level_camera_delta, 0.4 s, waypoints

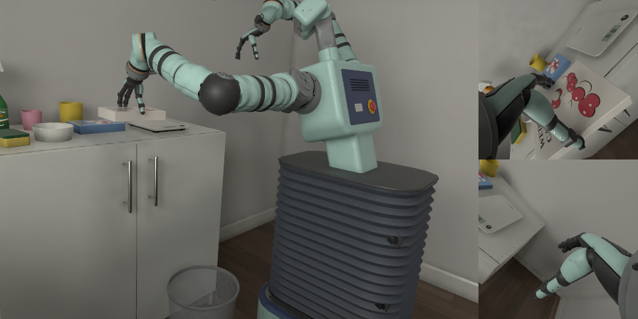R 26 -54 1410, 0 100 0, -73 0 68, 81, tips 13 -10 103, 18 89 104, 3 90 105. L -306 136 1033, -1 100 1, 69 1 -72, 81, tips 13 19 98, 18 -98 99, 3 -98 100. Camera 1039, 2 25 97, 100 -7 0

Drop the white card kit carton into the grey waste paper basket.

R500500500500500500500 L573522435499507500500t501476507i500518505m500509502
